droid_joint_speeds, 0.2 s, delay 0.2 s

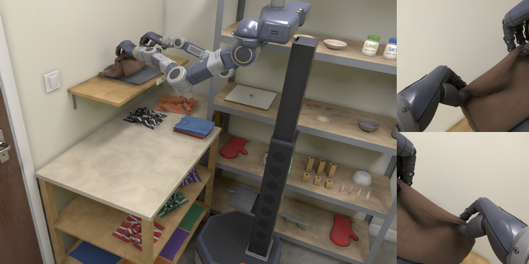R joints -9 44 13 61 9 -18 -17, 790 -163 1269, 75 4 -66, 66 3 75, 4, tips 15 33 125, 22 51 126, 8 52 127, -12 46 121, -28 49 109. L joints 7 60 -58 48 -29 -17 77, 800 14 1265, 73 -20 -66, -64 17 -75, 1, tips 16 -36 124, 22 -52 126, 2 -52 126, -13 -47 121, -27 -49 109. Torso joints 845. Base. Camera -242 1466 1837, 32 -80 -50, -91 -41 7

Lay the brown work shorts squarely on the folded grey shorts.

[-0.08, -0.18, 0.09, 0.24, -0.12, -0.29, 0.11, 1.00, 0.000, 0.000, 0.000, 0.000, 0.000, 0.000, 0.000, 0.000, 0.000, 0.000, 0.000, 0.000, 0.000, 0.000, 0.000, 0.17, -0.03, -0.30, 0.27, 0.46, -0.20, -0.29, 0.99, 0.000, 0.000, 0.000, 0.000, 0.000, 0.000, 0.000, 0.000, 0.000, 0.000, 0.000, 0.000, 0.000, 0.000, 0.000, 0.000, 0.000, 0.000, 0.00]
